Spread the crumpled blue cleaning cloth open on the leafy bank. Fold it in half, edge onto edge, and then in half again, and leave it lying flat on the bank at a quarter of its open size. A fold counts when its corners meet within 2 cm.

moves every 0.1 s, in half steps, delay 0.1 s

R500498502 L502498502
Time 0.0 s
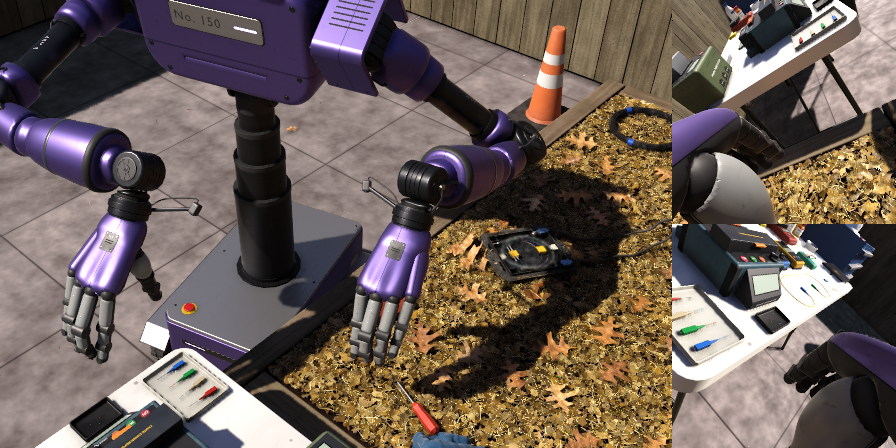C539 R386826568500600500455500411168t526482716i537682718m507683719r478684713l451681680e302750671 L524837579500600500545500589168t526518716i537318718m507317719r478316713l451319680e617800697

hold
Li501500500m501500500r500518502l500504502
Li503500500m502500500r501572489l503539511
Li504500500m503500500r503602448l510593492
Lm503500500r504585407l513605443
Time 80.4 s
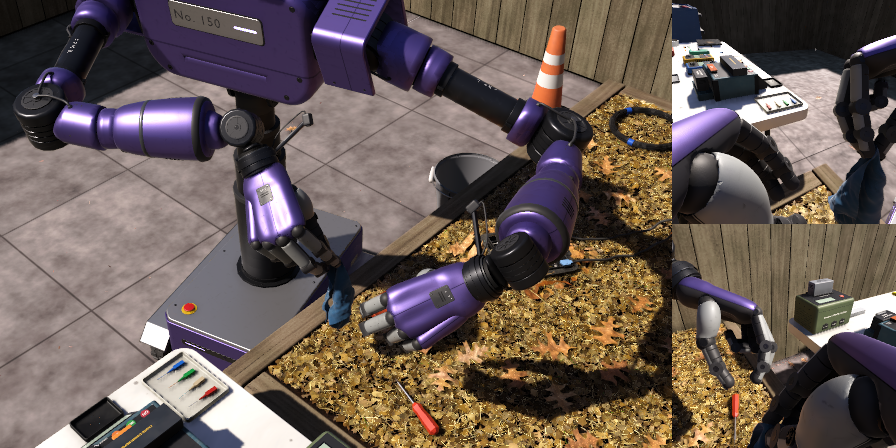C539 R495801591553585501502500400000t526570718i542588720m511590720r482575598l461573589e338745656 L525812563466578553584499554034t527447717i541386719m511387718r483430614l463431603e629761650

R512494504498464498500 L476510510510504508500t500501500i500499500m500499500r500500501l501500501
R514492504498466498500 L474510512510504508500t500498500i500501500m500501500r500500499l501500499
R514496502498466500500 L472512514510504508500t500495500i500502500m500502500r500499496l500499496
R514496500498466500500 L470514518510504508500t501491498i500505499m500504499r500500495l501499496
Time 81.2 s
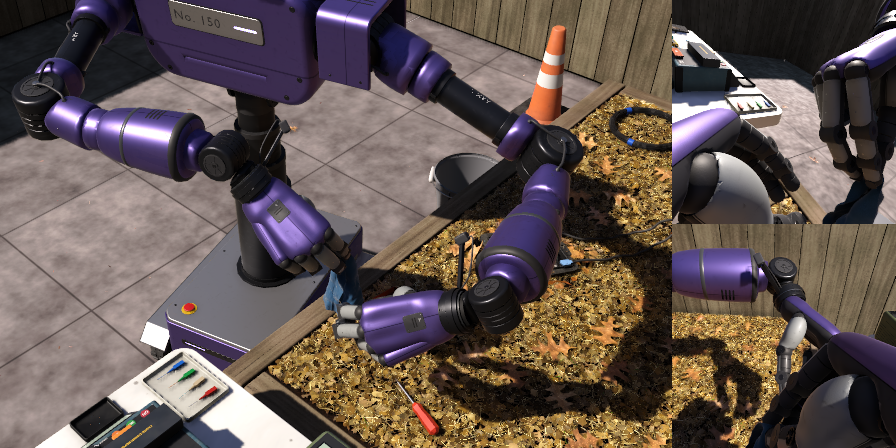C539 R501800593542586530557501418000t526570718i541588720m511590720r482575598l461573589e343740654 L511818569466561571590499544034t527448717i541388719m511388719r483429613l463432602e619768637

R514496504498474498500 L474510522508504506500
R510498504498480500500 L478506518506502504500
R508498504498484500500 L484506514506502504500
R508496506498490498500 L488504510
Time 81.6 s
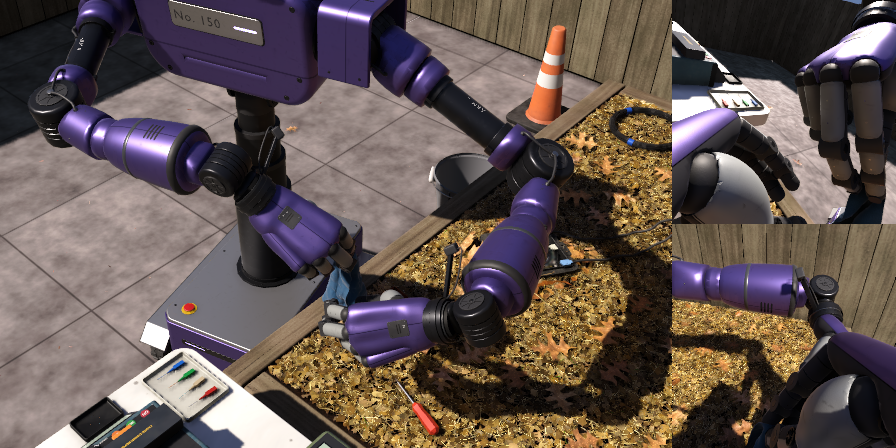C539 R503800594535586538572500431000t526570718i541588720m511590720r482575598l461573589e351743654 L506819573467555577592500540036t526449718i541387719m511387719r483429616l463431604e615774636

R506498504500496498500e514508500 L492502508502500502500e478518482
R502498502500498500500e508500500
hold
hold
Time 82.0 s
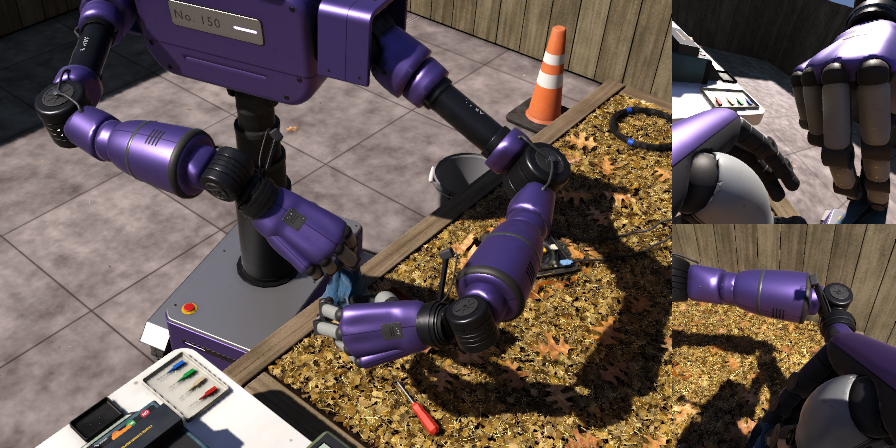C539 R503800594534586539576500435000t526570718i541588720m511590720r482575598l461573589e352742654 L504820574467553578592500539036t526449718i541387719m511387719r483429616l463431604e615774635

hold
hold
hold
hold
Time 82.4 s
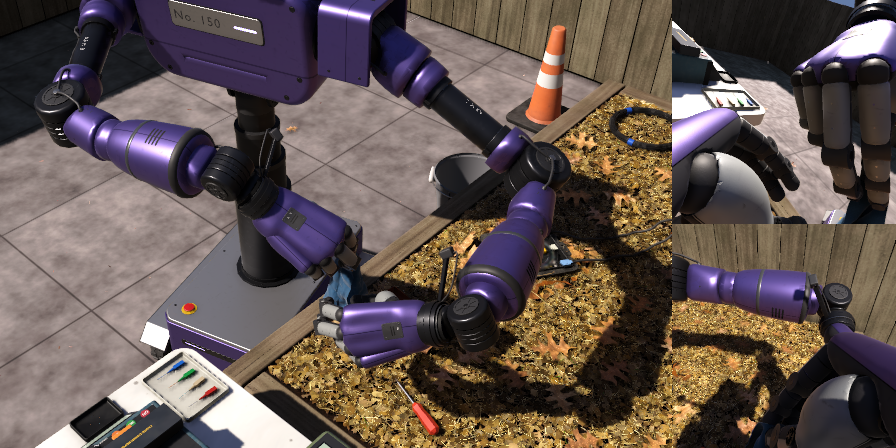C539 R504800594534586539575500434000t526570718i541588720m511590720r482575598l461573589e352742654 L504820574467553578592500539036t526449718i541387719m511387719r483429616l463431604e615774635

hold
hold
hold
hold
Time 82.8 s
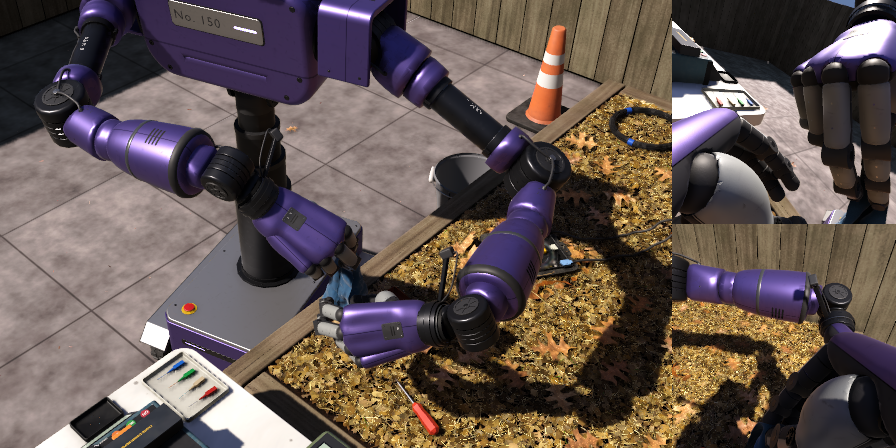C539 R504800594534586539575500434000t526570718i541588720m511590720r482575598l461573589e352742654 L504820574467553578592500539036t526449718i541387719m511387719r483429616l463431604e615774635

L504500512502500500500
L506504520502498502500
L506508532504496502500
L506510540504496502500
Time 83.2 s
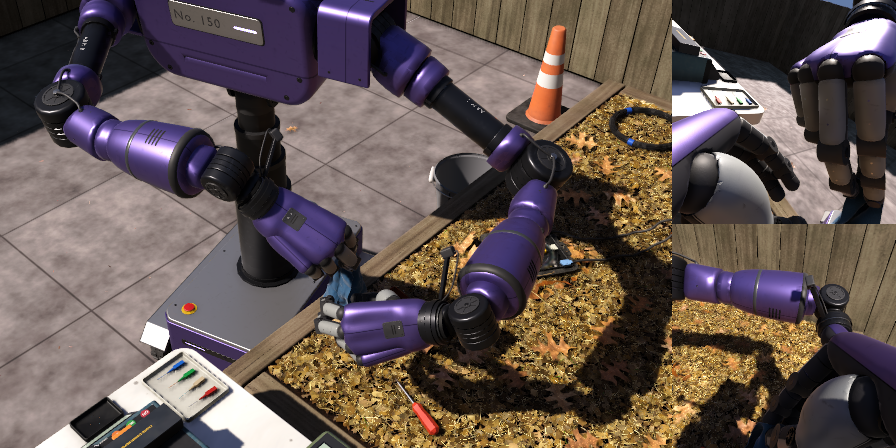C539 R504800594534586539575500434000t526570718i541588720m511590720r482575598l461573589e352742654 L505821577466552578591500540036t526449718i541387719m511387719r483429616l463431604e616774637

L502512542504496502500
L496514538
L492516532
L490518528
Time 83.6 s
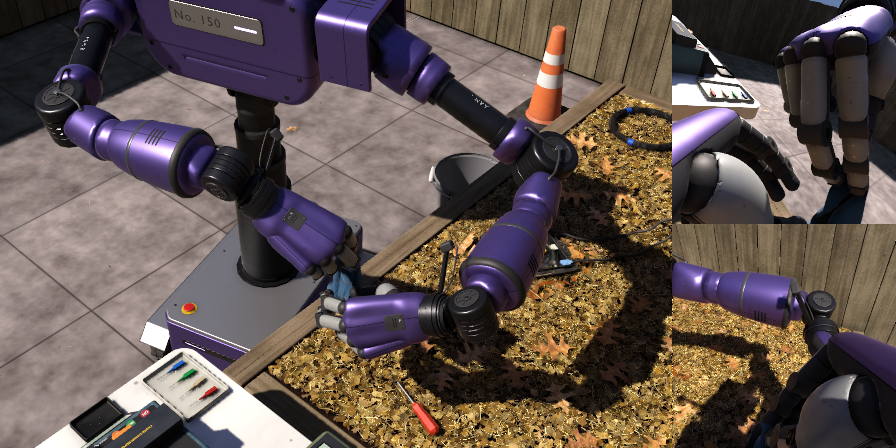C539 R504800594534586539575500434000t526570718i541588720m511590720r482575598l461573589e352742654 L504824585463551578590500543036t526449718i541387719m511387719r483429616l463431604e621773644

L492520522
L496522518
L500524512
L504528506e484520488
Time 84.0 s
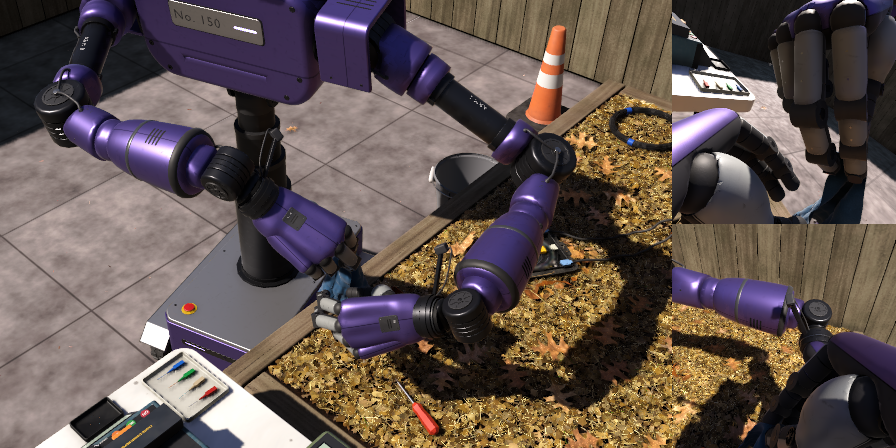C539 R504800594534586539575500434000t526570718i541588720m511590720r482575598l461573589e352742654 L502829589463550578591500542036t526449718i541387719m511387719r483429616l463431604e620776646

L506528504496500498500e484518488
L506524502e484518490
L504516504496498498500
L504510504496498498500
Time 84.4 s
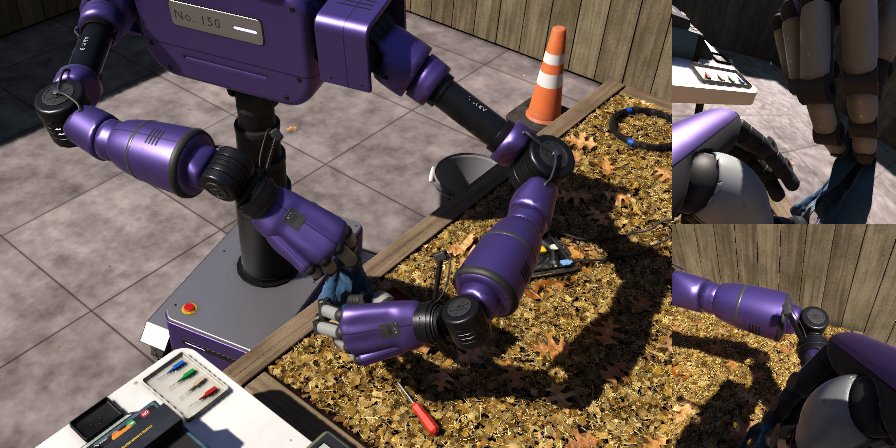C539 R504800594534586539575500434000t526570718i541588720m511590720r482575598l461573589e352742654 L503834589464552578591500542036t526449718i541387719m511387719r483429616l463431604e620776646

hold
hold
hold
L502500502
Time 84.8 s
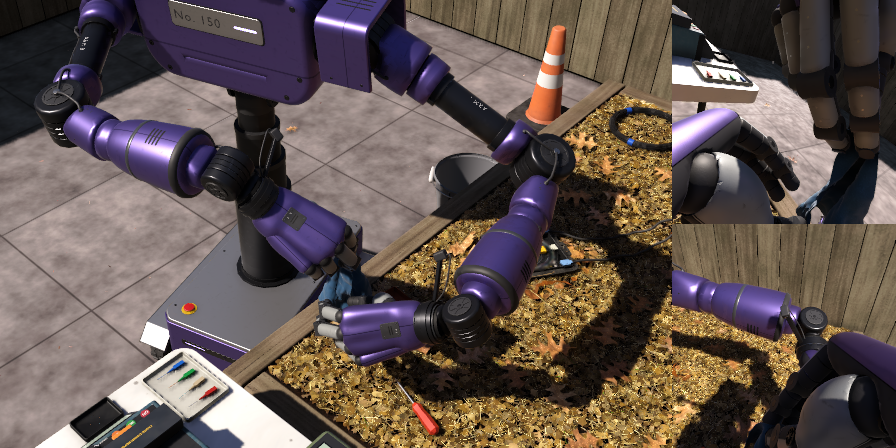C539 R504800594534586539575500434000t526570718i541588720m511590720r482575598l461573589e352742654 L503836589464553577590500543036t526449718i541387719m511387719r483429616l463431604e621776647

hold
hold
hold
hold
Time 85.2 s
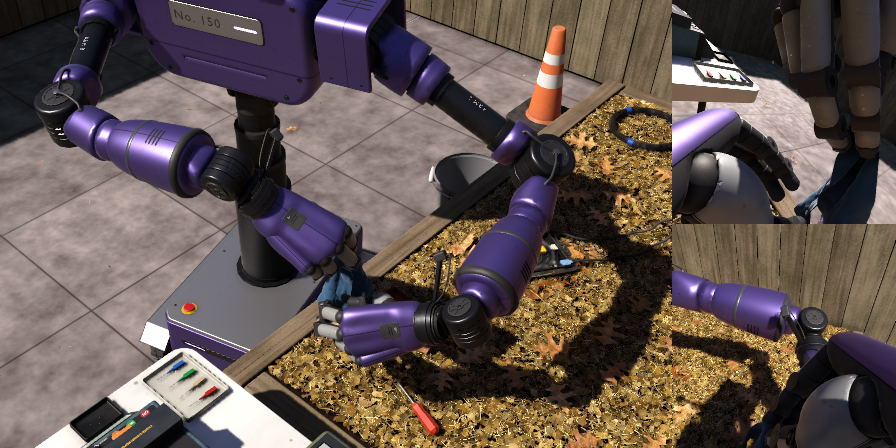C539 R504800594534586539575500434000t526570718i541588720m511590720r482575598l461573589e352742654 L503836589464553577590500543036t526449718i541387719m511387719r483429616l463431604e620776647

hold
hold
hold
hold
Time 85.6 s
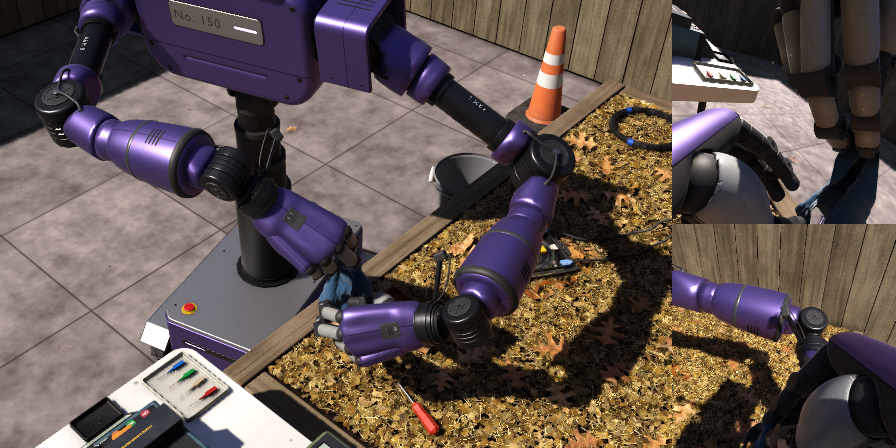C539 R504800594534586539575500434000t526570718i541588720m511590720r482575598l461573589e352742654 L503836589464553577590500543036t526449718i541387719m511387719r483429616l463431604e620776647

hold
hold
hold
hold
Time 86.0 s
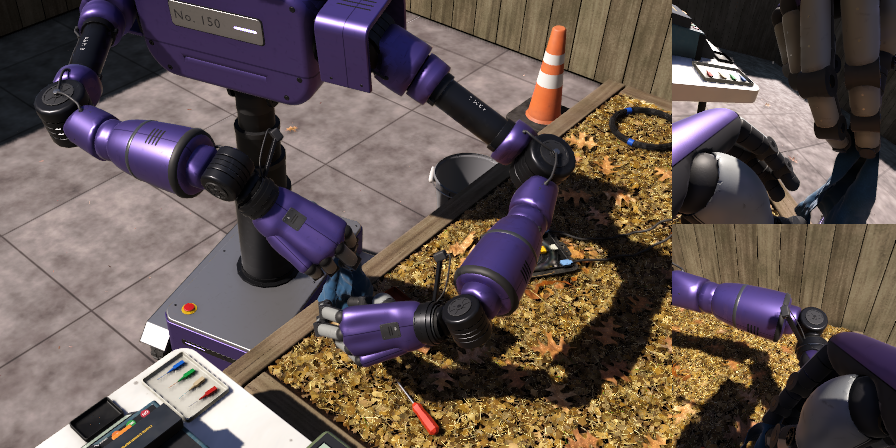C539 R504800594534586539575500434000t526570718i541588720m511590720r482575598l461573589e352742654 L503836589464553577590500543036t526449718i541387719m511387719r483429616l463431604e620776647

hold
hold
L504496500
L506494496
L510490488
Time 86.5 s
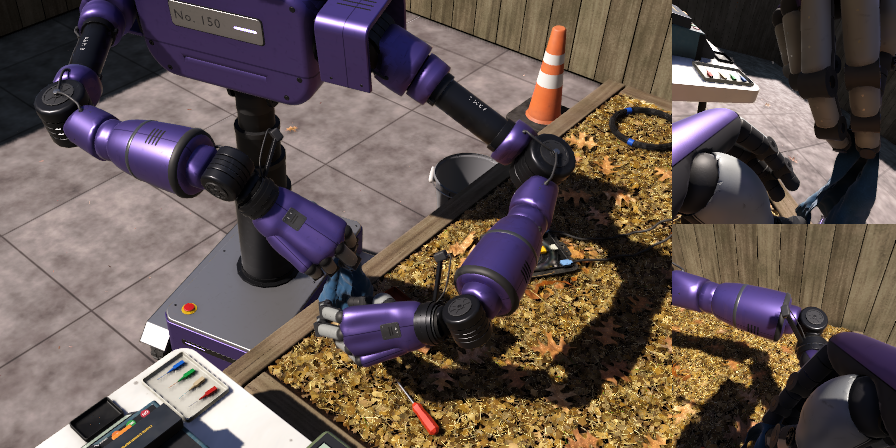C539 R504800594534586539575500434000t526570718i541588720m511590720r482575598l461573589e352742654 L503835588464553577590500543036t526449718i541387719m511387719r483429616l463431604e620776647

L516486484
L520478484
L520474488
L520468494
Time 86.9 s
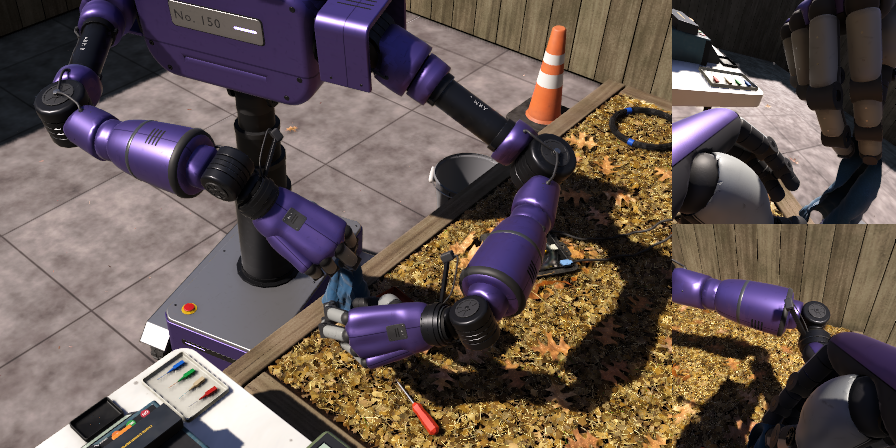C539 R504800594534586539575500434000t526570718i541588720m511590720r482575598l461573589e352742654 L507832584463553577590500543036t526449718i541387719m511387719r483429616l463431604e620775645

L522464502
L520464508
L518466510
L512476510
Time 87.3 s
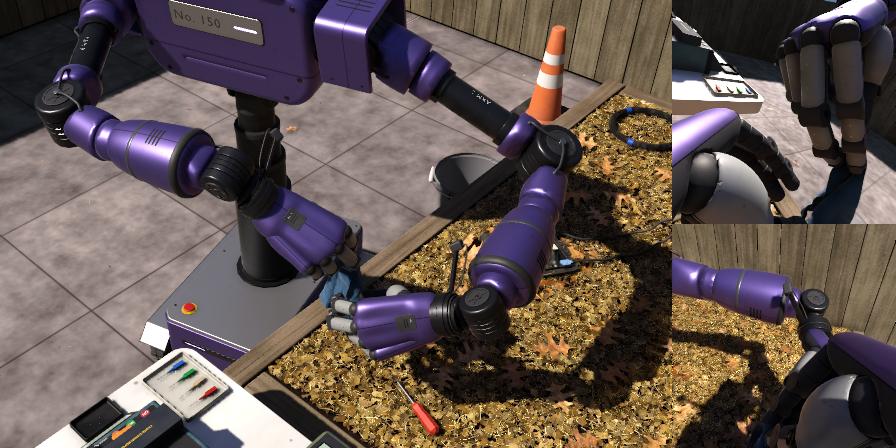C539 R504800594534586539575500434000t526570718i541588720m511590720r482575598l461573589e352742654 L511824584463554576590500544036t526449718i541387719m511387719r483429616l463431604e624769647

L510484508
hold
hold
hold
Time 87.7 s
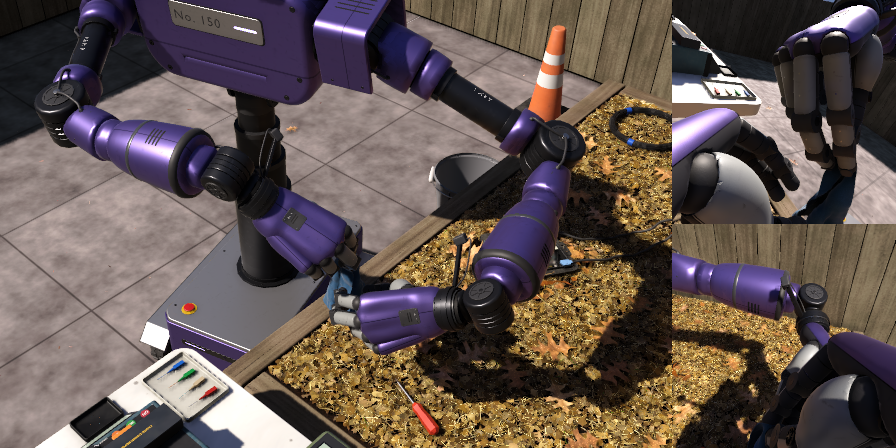C539 R504800594534586539575500434000t526570718i541588720m511590720r482575598l461573589e352742654 L512822585464553576590500543036t526449718i541387719m511387719r483429616l463431604e625768647

L502496504
hold
L502498504
hold
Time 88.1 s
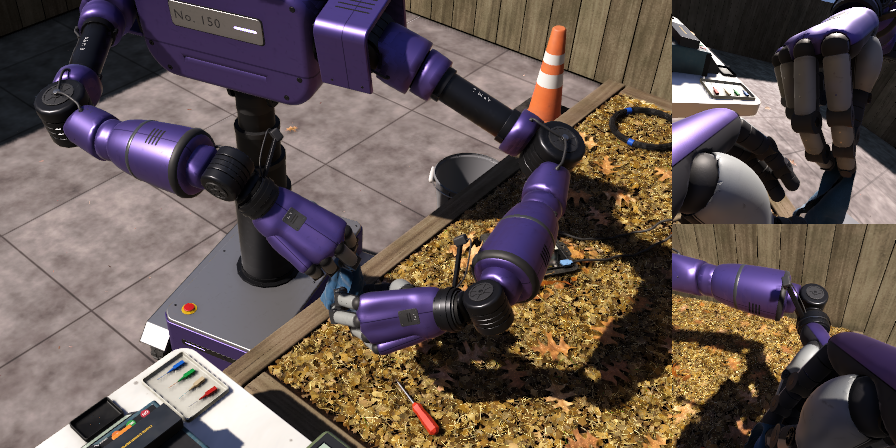C539 R504800594534586539575500434000t526570718i541588720m511590720r482575598l461573589e352742654 L512822585464553577590500543036t526449718i541387719m511387719r483429616l463431604e625768647

hold
hold
hold
hold
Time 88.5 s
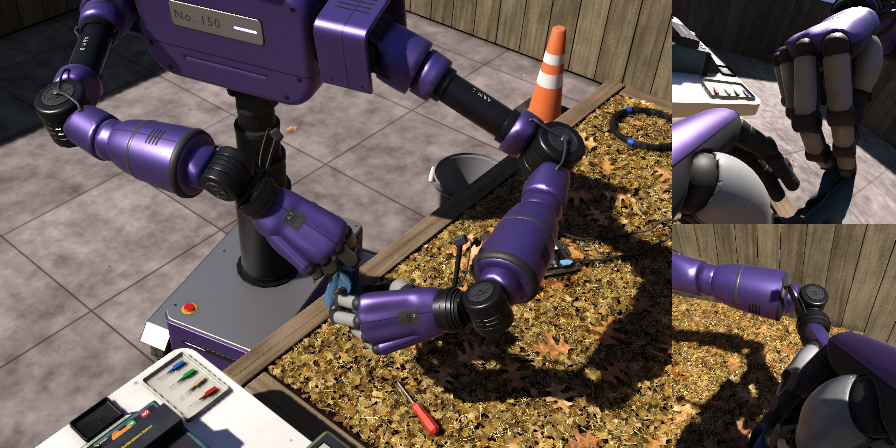C539 R504800594534586539575500434000t526570718i541588720m511590720r482575598l461573589e352742654 L512822585464553577590500543036t526449718i541387719m511387719r483429616l463431604e624768647

hold
hold
hold
hold
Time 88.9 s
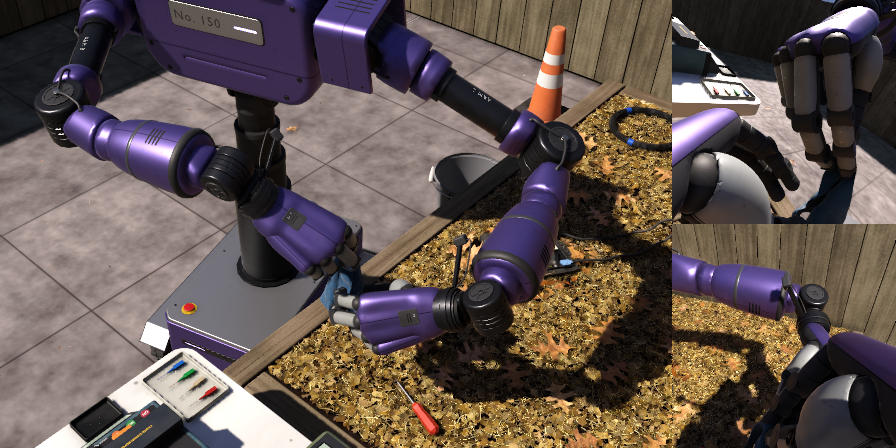C539 R504800594534586539575500434000t526570718i541588720m511590720r482575598l461573589e352742654 L512822585464553577590500543036t526449718i541387719m511387719r483429616l463431604e624768647

hold
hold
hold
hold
